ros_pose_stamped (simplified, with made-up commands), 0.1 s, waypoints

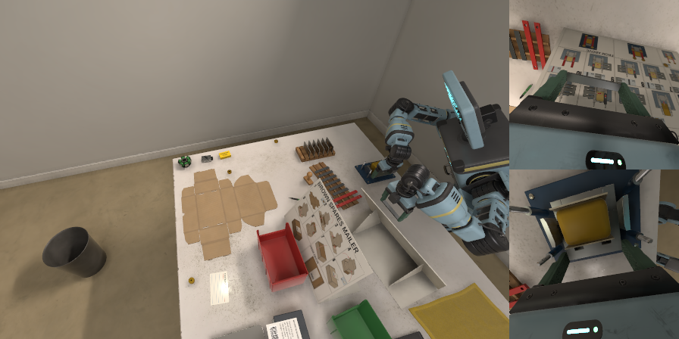R 451 58 40, 7 -14 -99, -88 -48 1, 96. L 502 416 221, 0 0 -100, -55 83 0, 95. Base. Camera 896 1072 1107, 18 -63 -75, -97 -24 -3
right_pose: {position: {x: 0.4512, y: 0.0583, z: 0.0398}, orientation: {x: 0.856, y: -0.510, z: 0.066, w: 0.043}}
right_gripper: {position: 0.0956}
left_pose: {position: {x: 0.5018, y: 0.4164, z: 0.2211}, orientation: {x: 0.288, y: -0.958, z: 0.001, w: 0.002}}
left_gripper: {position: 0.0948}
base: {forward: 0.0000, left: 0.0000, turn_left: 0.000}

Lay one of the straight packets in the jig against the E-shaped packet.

right_pose: {position: {x: 0.4586, y: 0.0458, z: 0.0405}, orientation: {x: 0.856, y: -0.510, z: 0.072, w: 0.050}}
right_gripper: {position: 0.0820}
left_pose: {position: {x: 0.5012, y: 0.4160, z: 0.2216}, orientation: {x: 0.286, y: -0.958, z: 0.004, w: 0.001}}
left_gripper: {position: 0.0816}
base: {forward: 0.0002, left: -0.0002, turn_left: 0.001}
